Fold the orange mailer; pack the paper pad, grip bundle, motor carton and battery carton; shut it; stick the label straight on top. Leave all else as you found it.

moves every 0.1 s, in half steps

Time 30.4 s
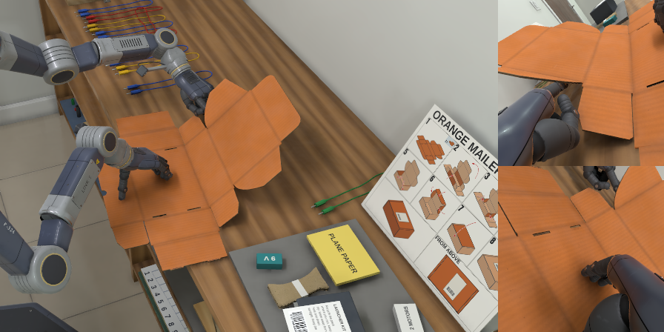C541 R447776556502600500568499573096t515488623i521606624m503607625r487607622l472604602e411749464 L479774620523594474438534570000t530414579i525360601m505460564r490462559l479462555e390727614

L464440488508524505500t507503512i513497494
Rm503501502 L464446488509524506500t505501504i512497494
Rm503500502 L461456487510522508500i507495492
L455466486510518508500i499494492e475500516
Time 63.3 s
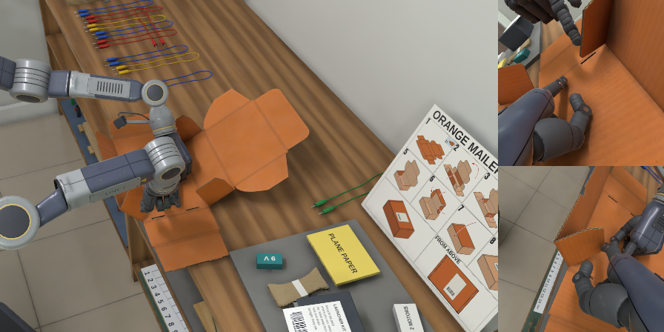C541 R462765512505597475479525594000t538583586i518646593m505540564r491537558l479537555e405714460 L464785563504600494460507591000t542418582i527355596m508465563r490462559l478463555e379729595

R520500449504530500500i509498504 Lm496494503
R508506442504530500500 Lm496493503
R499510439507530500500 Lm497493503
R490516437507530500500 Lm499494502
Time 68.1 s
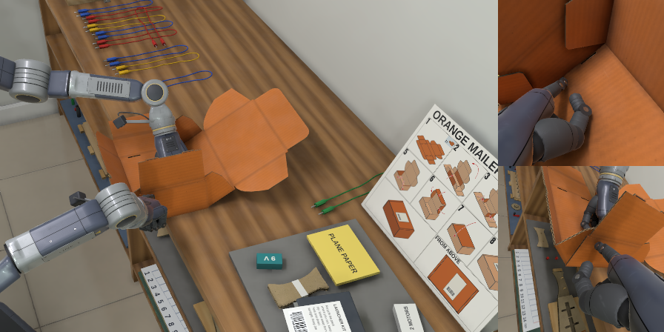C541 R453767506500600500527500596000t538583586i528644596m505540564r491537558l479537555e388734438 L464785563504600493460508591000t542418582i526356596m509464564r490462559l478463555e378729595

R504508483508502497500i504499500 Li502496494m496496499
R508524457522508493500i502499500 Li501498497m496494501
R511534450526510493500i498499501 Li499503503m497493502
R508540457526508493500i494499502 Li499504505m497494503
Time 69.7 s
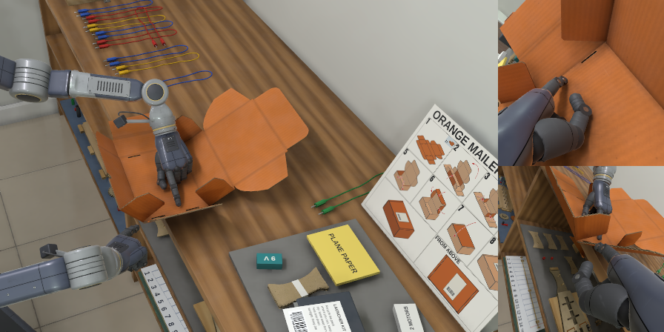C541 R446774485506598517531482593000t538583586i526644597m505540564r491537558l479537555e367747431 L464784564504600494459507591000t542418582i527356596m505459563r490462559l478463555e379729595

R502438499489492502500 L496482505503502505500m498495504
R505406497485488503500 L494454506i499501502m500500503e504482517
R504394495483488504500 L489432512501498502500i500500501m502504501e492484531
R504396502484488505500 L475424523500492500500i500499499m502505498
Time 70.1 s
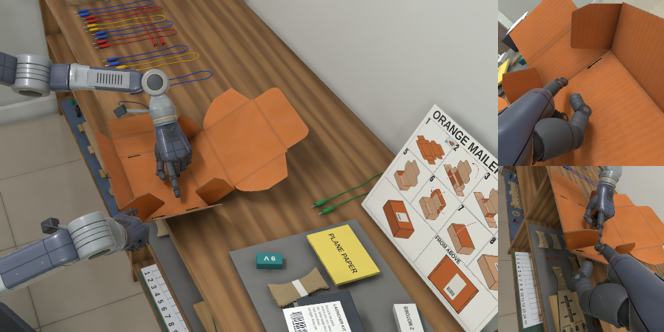C541 R447756484503600507525492597000t538583586i526644597m505540564r491537558l479537555e378737427 L463776565502600495459505591000t542418582i526357598m504456567r490462559l478463555e378727599

R507408515488488503500 L459420536500486500500
R517434537492490503500 L449420542500482500500m501502498
R529468567500492500500 L447420544500480500500
R537490588504494500500e548466548 L443436548501482502500
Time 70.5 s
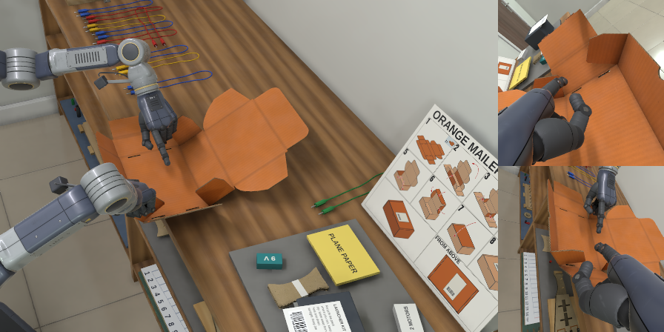C541 R451742492501600502517498598000t538583586i526644597m505540564r491537558l479537555e391726430 L454759574504600496448506585000t542418582i526357597m505460564r490462559l478463555e368730609

R539496594506496498500e545468555 L437466562503484505500
R530496576506498498500 L430488572503486505500
R513498539 L426494574503486505500
L426494574504486507500e440512525
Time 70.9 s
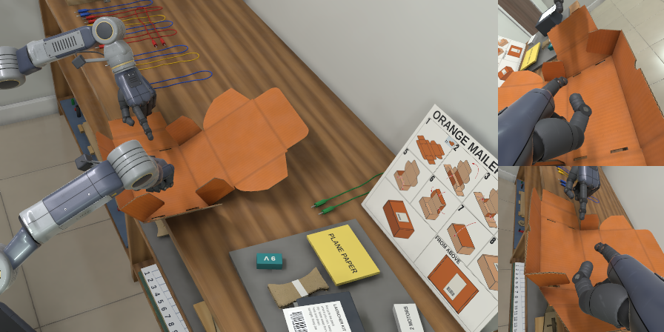C541 R458741507500600505515495599000t538583586i526644597m505540564r491537558l479537555e398721439 L439754589502600498438502579000t542418582i526357597m506460564r490462559l478463555e354734615

R498500497 L428494573506486506500e443508522
L428494573506486506500e443508515
L428494573503486505500e445506511
L428494573503486505500
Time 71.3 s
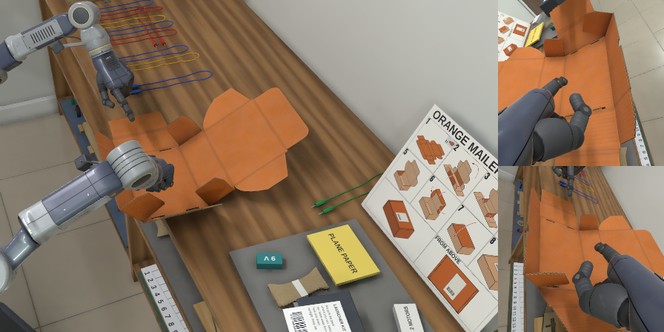C541 R458741507501600505515495599000t538583586i526644597m505540564r491537558l479537555e398721439 L423753606498600502430498571000t542418582i526357597m506460564r490462559l478463555e341736618

L428494573506486506500
L445500552507494507500
L479516509509510511500
L505520482510516512500
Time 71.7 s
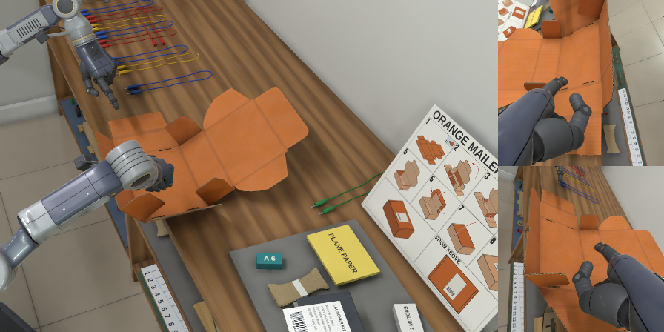C541 R458741507501600505515495599000t538583586i526644597m505540564r491537558l479537555e398721439 L412754616493600507428491569000t542418582i526357597m506460564r490462559l478463555e334736620

L508512483507510507500
hold
hold
hold
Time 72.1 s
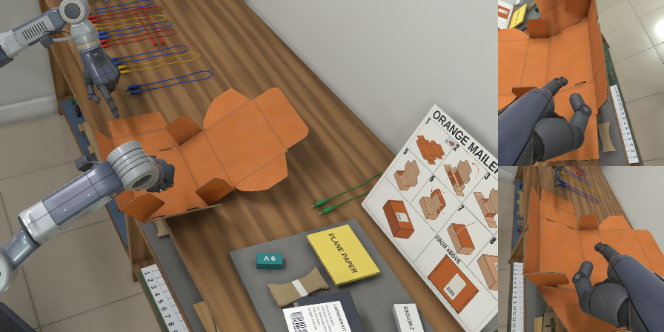C541 R458741507501600505515495599000t538583586i526644597m505540564r491537558l479537555e398721439 L414755615490599510432486572000t542418582i526357597m506460564r490462559l478463555e336736620

L499498498
hold
R500500496 L501498497
R497498495 L501498497
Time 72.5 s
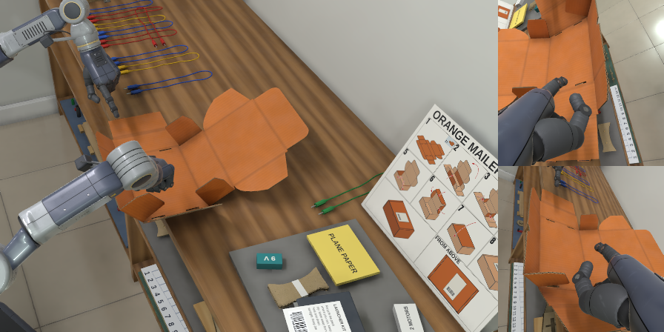C541 R458741507501600505515495599000t538583586i526644597m505540564r491537558l479537555e398721439 L414755614490599510432486572000t542418582i526357597m506460564r490462559l478463555e336736620

hold
hold
hold
R499500498 B501498504
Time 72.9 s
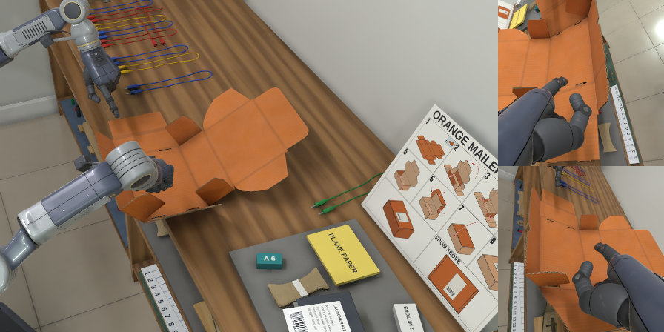C541 R458741507501600505515495599000t538583586i526644597m505540564r491537558l479537555e398721439 L414755614490599510432486572000t542418582i526357597m506460564r490462559l478463555e336735620

B504490515
B508480532
B512471548
B515464559
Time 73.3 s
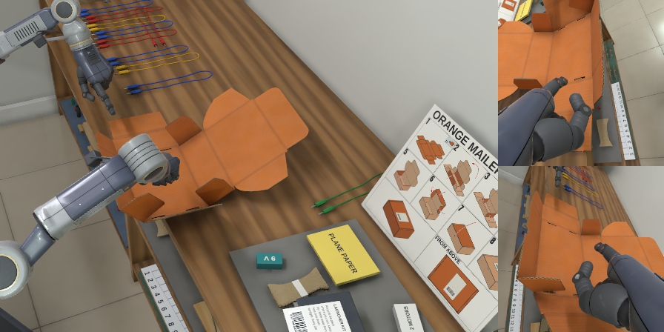C541 R462741513501600505506495600000t538583586i526644597m505540564r491537558l479537555e407721440 L408755616490599509425486565000t542418582i526357597m506460564r490462559l478463555e331735615

L500498496 B516461562
B515463560
B513469552
B510477539
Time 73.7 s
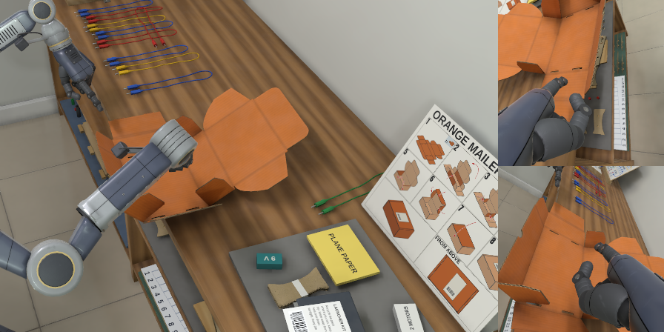C541 R468741524499600506489494599000t538583586i526644597m505540564r491537558l479537555e427721443 L397755616488599507415486551000t542418582i526357597m506460564r490462559l478463555e320736602

B505488522
hold
hold
hold
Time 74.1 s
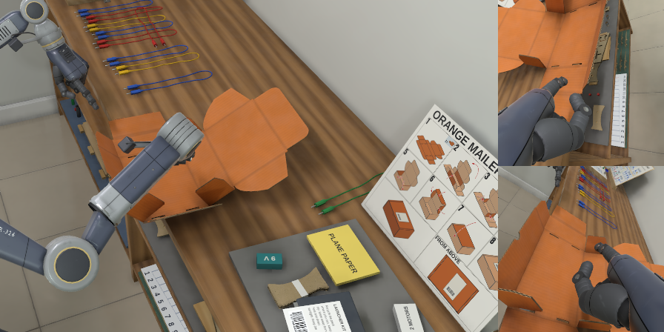C541 R468741528499600505485495599000t538583586i526644597m505540564r491537558l479537555e431721445 L394755617488599507413486548000t542418582i526357597m506460564r490462559l478463555e318736599

hold
hold
hold
hold
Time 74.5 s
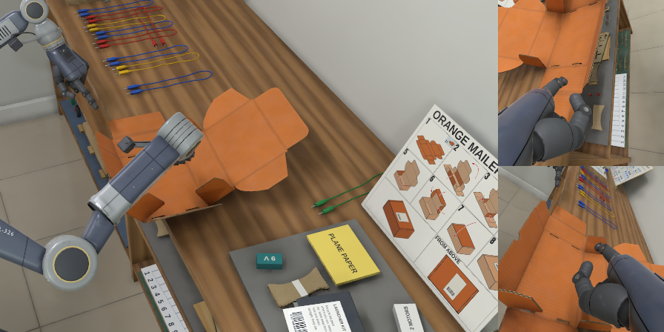C541 R469741528499600505485495599000t538583586i526644597m505540564r491537558l479537555e431721445 L394755617488599507413486548000t542418582i526357597m506460564r490462559l478463555e318736599

hold
R490532525 L495512496500498500500
R483564551 L495524492
R478578562 L494528490500496500500
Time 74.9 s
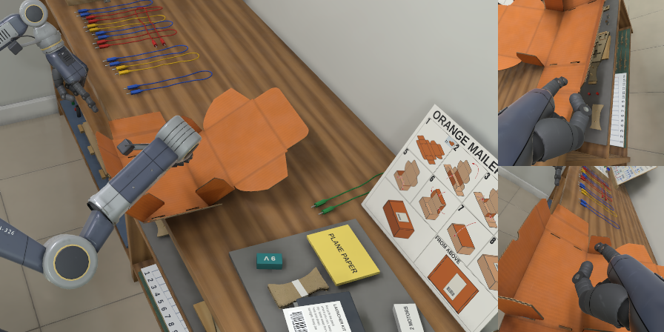C541 R467748533499600505485495599000t538583586i526644597m505540564r491537558l479537555e430724448 L393758616488599506413486547000t542418582i526357597m506460564r490462559l478463555e318737597

R475576561 L494528490
R474574560 L492528491500496500500
R475574557 L492528488500496500500
R480582544 L494528490502496499500
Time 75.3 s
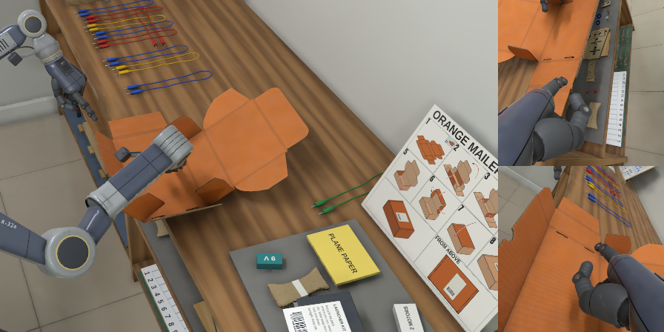C541 R462765547499600505485495599000t538583586i526644597m505540564r491537558l479537555e426728457 L392765615487599506411486544000t542418582i526357597m506460564r490462559l478463555e316741593

R487588528e485516524 L494528490502496499500
R493576512 L494528490500496500500
R496558505 L494528490
R497546499 L494528490500496500500
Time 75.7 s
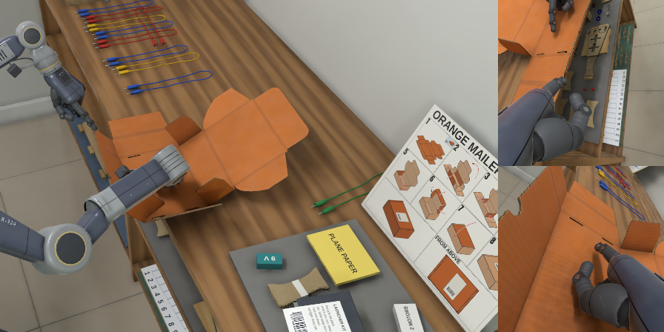C541 R460782551499600505485495599000t538583586i526644597m505540564r491537558l479537555e423731461 L391771613487599506410486542000t542418582i526357597m506460564r490462559l478463555e314745588

R499536498 L496528486
R501520497 L507534470
R498520494t498499500i501499501 L522538457
Rt498496501 L538520473e514502503
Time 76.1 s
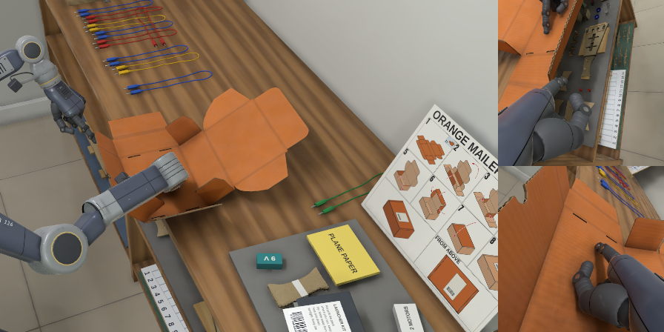C541 R460784552500600507485493599000t538584585i527644596m505540563r491537558l479537555e422732462 L392779607488599505410486540000t542418582i526357597m506460564r490462559l478463555e314749582

Rt499493503m500501502 L545496500500504500500
Rt500492505m500502503 L547480517500512500500
R498520494494498502500t500492504m500502504 L548472524501518502500i501500500
Rt500493503i499500500m500502505 L550466522502524503500
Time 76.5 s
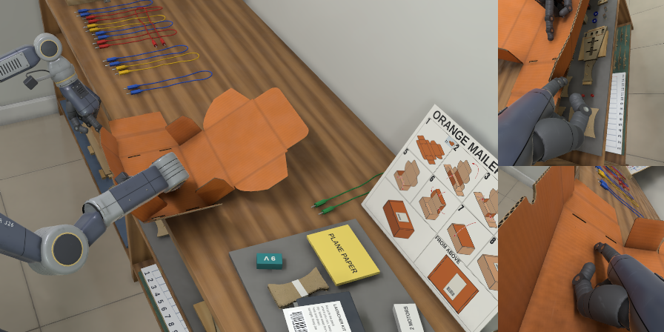C541 R460784552499600508485492599000t536580583i527643597m505540563r491537558l479537555e422732462 L402776609487599507413485548000t542418582i527357597m506460564r490462559l478463555e321743592

L552462514504526502500i501499499
L554462503504528502500
L556466495502528503500i499497496
L556470483505528504500i498496495
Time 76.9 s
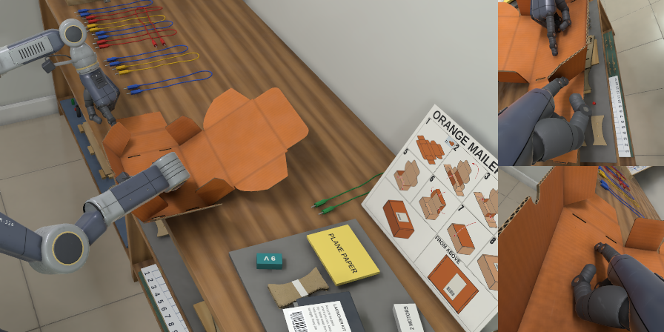C541 R460784552499600507484493598000t536578581i526643597m505540565r491537558l479537555e422732462 L414768611486598512426481564000t542418582i527357598m506460564r490462559l478463555e335733601

L554476473505530504500i498496494
L550482463505532504500i498496494
L543488456505534504500i500497496
L527498449505534504500i502499499e539480498
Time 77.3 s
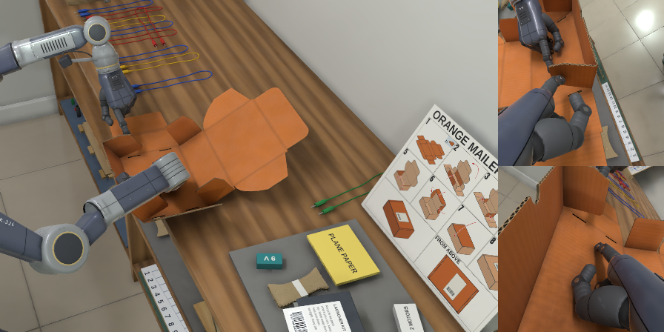C541 R460784552499600508484492598000t536578581i526643597m505541565r491537558l479537555e422732462 L425764604486597519444476579000t542418582i525354593m506460564r490462559l478463555e348726602

L514506448504532502500i504501503
L504514455503528501500i505505506
L495522463500524500500i505506508
L490524473500520500500i504507508
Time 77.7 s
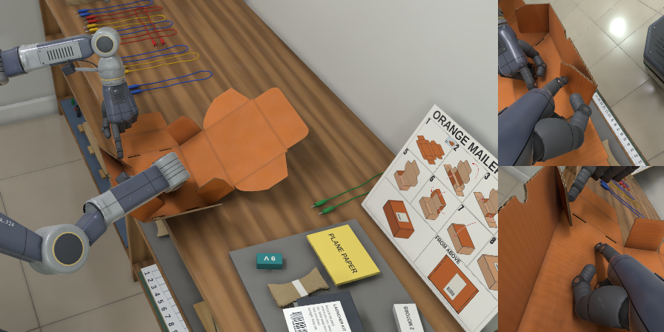C541 R460784552499600508484492598000t536578582i526643597m505541565r491537558l479537555e422732462 L426767594490597524463474589000t542418582i529358598m506460564r490462559l478463555e351726601

L489520483500512500500i501505505
L499498503500496500500i498500499
L509476521500484500500i495495494
L509470540500476500500i492495493
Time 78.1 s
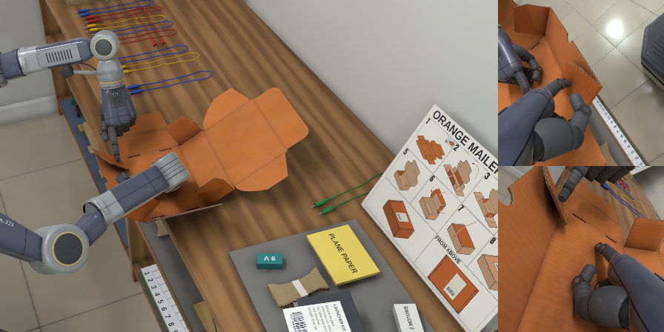C541 R460784552499600508484492598000t536577582i526643597m505541565r491537558l479537555e422732462 L426767594490597524462474589000t542418582i528359600m506460564r490462559l478463555e351726601

L501476549499470498500i492493491
L489486553497468499500i498497496
L479494552496470498500i503500501
L468504549495470496500i505503504e458510508
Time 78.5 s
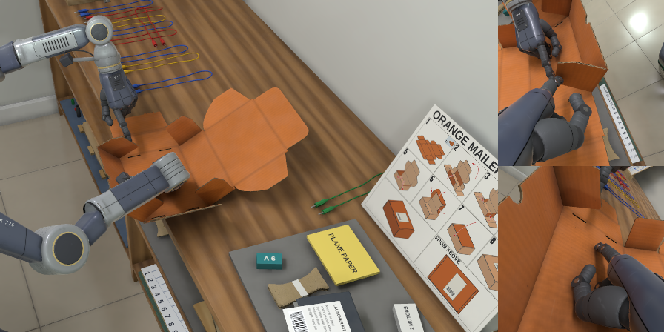C541 R460784552499600508484492598000t536577582i526643597m505541565r491537558l479537555e422732462 L424763605486597519443477578000t542418582i523354593m506460564r490462559l478463555e347726603

L458510546495470496500i504503504
L449518540495470496500
L451520534497472495500
L470514519498482497500
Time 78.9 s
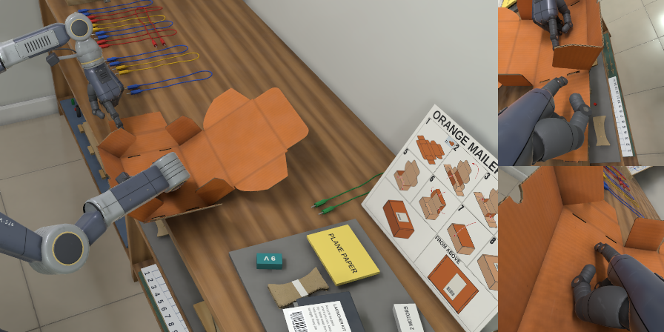C541 R460784552499600508484492598000t536577582i526643597m505541565r491537558l479537555e422732462 L413767614486598512426482564000t542418582i527357597m506460564r490462559l478463555e335731602

L490504506
hold
hold
L486512497494494490500
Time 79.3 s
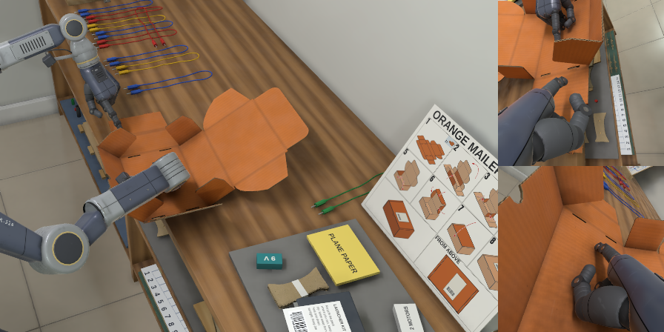C541 R460784552499600508484492598000t536577582i526643597m505541565r491537558l479537555e422732462 L412767615486598511424482562000t542418582i527357597m506460564r490462559l478463555e333732602

L470524498486486478500
L463528498484484475500
L465528497484484475500
L466528496484484475500
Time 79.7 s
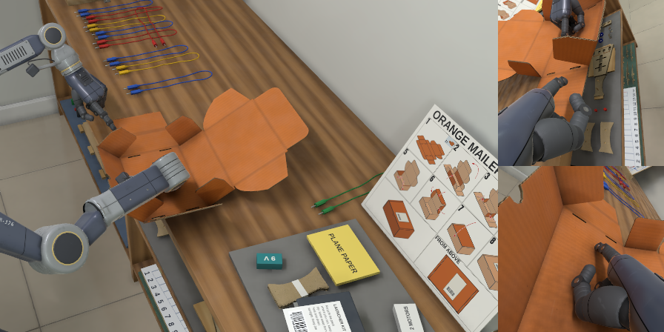C541 R460784552499600507484493598000t536577582i526643597m505541565r491537558l479537555e422732462 L406773614503600499416503554000t542418582i527357597m506460564r490462559l478463555e322742592

L466530496484484475500
L465538494485486474500
L463548491485488474500
L463558491485488474500e479530435
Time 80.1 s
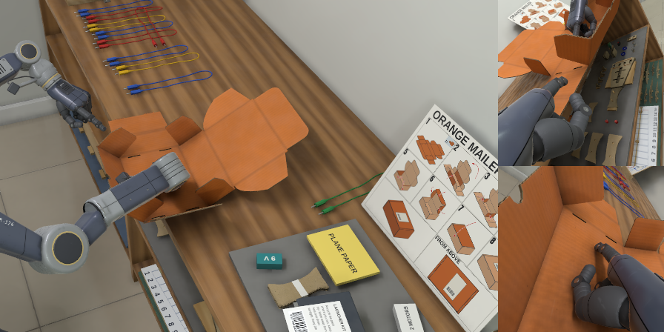C541 R460784552499600508484492598000t536577582i526643597m505541565r491537558l479537555e422732462 L398781613524596489414526543000t542418582i527357597m506460564r490462559l478463555e315752577

L470564491487490475500
L491568497491492482500
L512568500494494487500
L532550498496496491500
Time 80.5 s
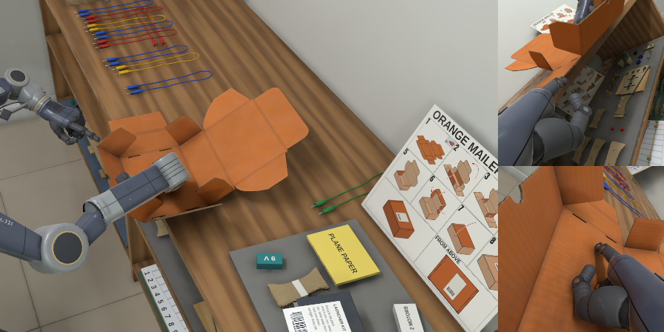C541 R460784552499600507484492598000t536577582i526643597m505541565r491537558l479537555e422732462 L397795612539591484416542534000t542418582i527357597m506460564r490462559l478463555e315755569

L544530495496498491500
L553514494498500489500
L553504494499500491500
L536484496499502498500
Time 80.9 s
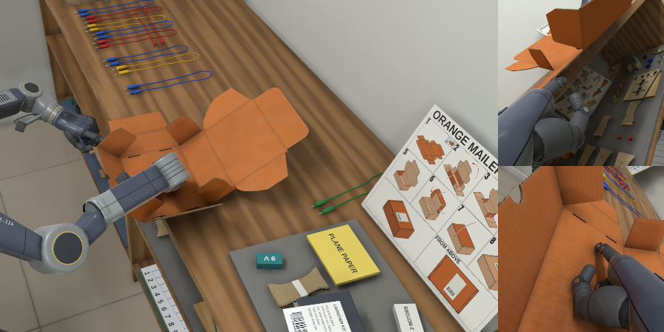C541 R460784552499600508484492598000t536577582i526643597m505541565r491537558l479537555e422732462 L408799610545587482419549533000t542418582i527357597m506460564r490462559l478463555e319754573

L514462500502502503500
L507452503505504508500
L507452503505506511500i500499498
L510450501504506514500i500497496e496486531
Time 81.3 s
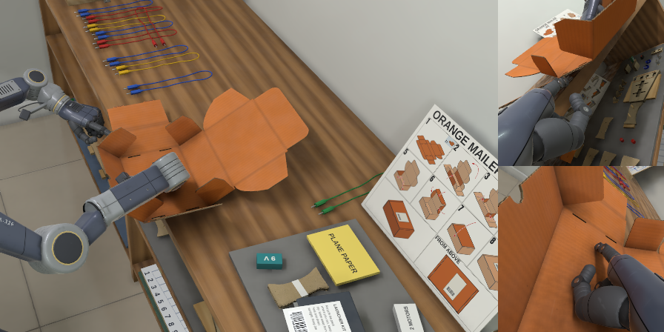C541 R460784552499600507484492598000t536577582i526643597m505541565r491537558l479537555e422732462 L410791611540590483418544537000t542418582i527359599m506460564r490462559l478463555e320753576

L512450497506506517500i500495494
L510452494509506518500i499494493
L509452487510506520500i498495494
L509452485509506521500i499496495
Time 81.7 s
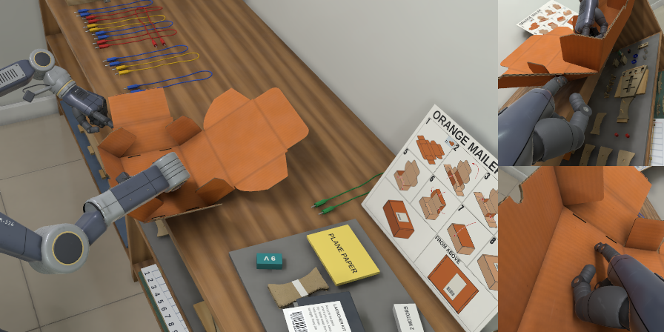C541 R460784552499600507484492598000t536577582i526643597m505541565r491537558l479537555e422732462 L411780610526596487415529543000t542418582i526355595m506460564r490462559l478463555e320750582

L511454481509506521500i500498497
L515460476510506520500i502499500
L517464470511508517500i504501502
L521468465509510518500i505502503
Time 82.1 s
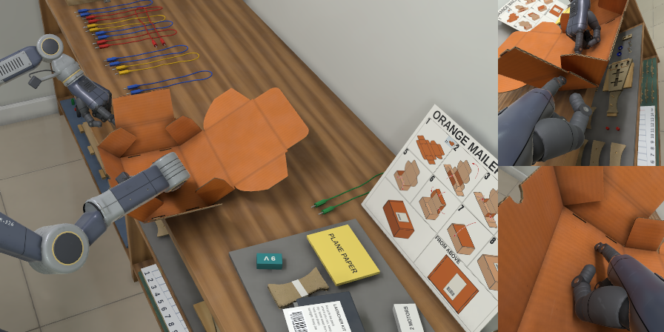C541 R460784552499600507484492598000t536577582i526643597m505541565r491537558l479537555e422732462 L414772605511599494414513549000t542418582i525356596m506460564r490462559l478463555e323745589

L521472463509508518500i506503503e526472533
L519480464511508517500i506501500
L513490472509506513500i506496494
L498504501499500498500i504496494
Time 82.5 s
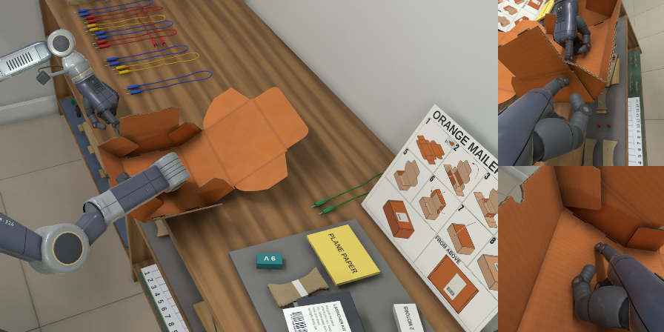C541 R460784552499600508484492598000t536577582i526643597m505541565r491537558l479537555e422732462 L417767599499600501415499553000t542418582i529358599m506460564r490462559l478463555e328740595

L482518531489494483500i502495493
L474528545488492477500i497496495
L477536541488492477500i493498498
L481546534487492475500i490501502
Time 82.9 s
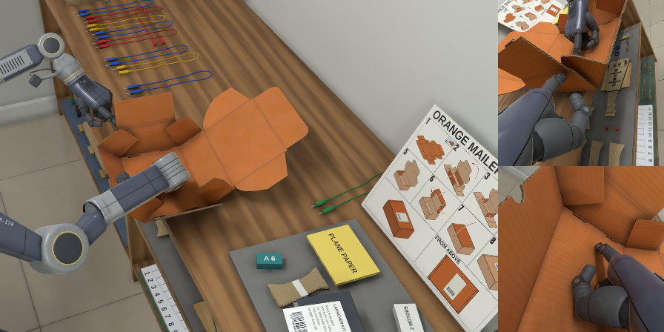C541 R460784552499600507484493599000t536577582i526643597m505541565r491537558l479537555e422732462 L413772606514599492414516548000t542418582i528353592m506460564r490462559l478463555e322746588

L483548525488492477500i491506507
L470528517i499504506
L453502509500500500500i505502503
L439476501506504510500i506500500e469498496
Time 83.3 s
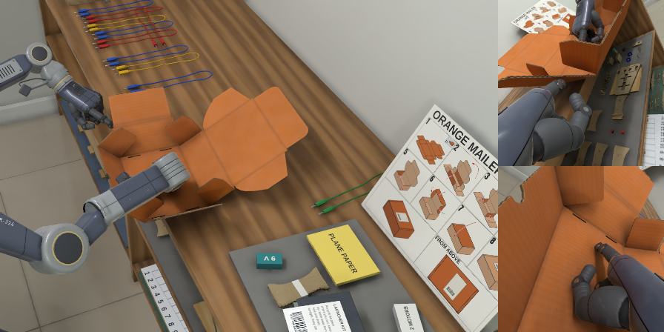C541 R460784552499600507484492598000t536577582i526643597m505541565r491537558l479537555e422732462 L407778610524596488414527544000t542418582i523357598m506460564r490462559l478463555e318750582

L434464497509506518500i504499498
L457474499506504513500i502496495
L486490500502502506500
hold
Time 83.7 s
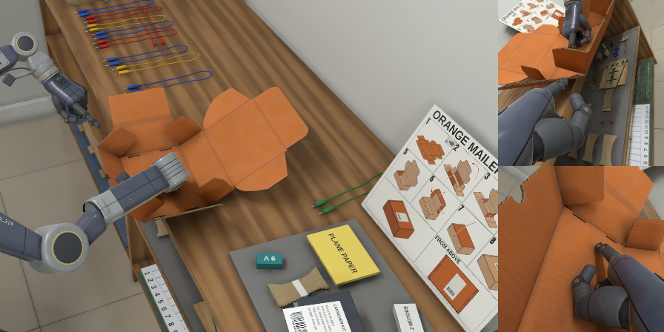C541 R460784552499600507484493599000t536577582i526643597m505541565r491537558l479537555e422732462 L397773610516598492414518548000t542418582i527356596m506460564r490462559l478463555e313749582

Li500499499
hold
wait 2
L500502500
hold
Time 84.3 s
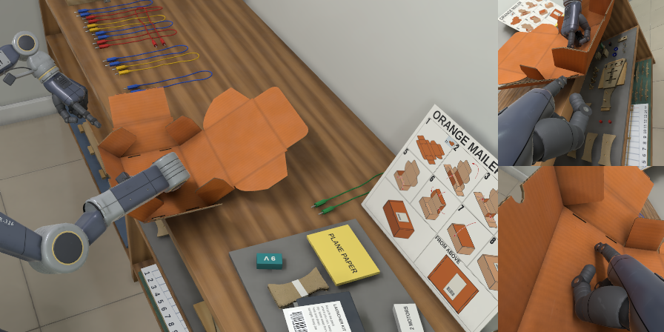C541 R460784552499600508484492598000t536577582i526643597m505541565r491537558l479537555e422732462 L397773610515598491414517548000t542418582i527355595m506460564r490462559l478463555e314749583

hold
hold
L497458488503488508500
L492416477507476515500
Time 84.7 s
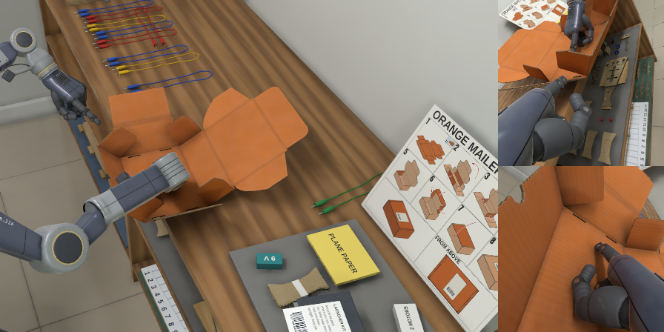C541 R460784552499600507484493598000t536577582i526643597m505541565r491537558l479537555e422732462 L396767609512599494411513543000t542418582i527355595m506460564r490462559l478463555e313749583

L488400474508472516500
L492404477506474517500e500474540
L514416481504476517500e517460560
L538430490504480517500e539450568
